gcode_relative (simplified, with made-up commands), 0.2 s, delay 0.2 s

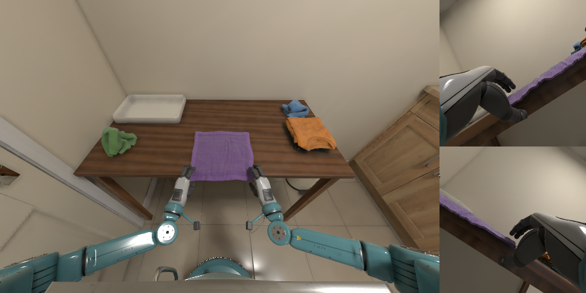R 462 -136 799, 80 21 -57, 58 0 81, 57, tips 15 12 125, 21 83 125, 5 85 125. L 462 115 798, 79 -21 -57, -58 0 -81, 57, tips 15 -12 125, 21 -83 125, 4 -84 125. Base. Head 0 49. Camera 149 0 1352, 66 0 -75, 0 -100 0

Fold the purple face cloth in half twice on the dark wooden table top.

T1 G91 G1 X-1.7 Y0.1 Z6.6 A0.0 B0.0 C0.0 S50.8
T1 M100 (thumb) 0.0 -1.2 0.4
T1 M100 (middle) 0.0 -3.0 -0.1
T2 G91 G1 X-1.6 Y-0.4 Z7.6 A0.0 B0.0 C0.0 S51.0
T2 M100 (thumb) 0.0 1.8 0.4
T2 M100 (middle) 0.0 2.6 0.0
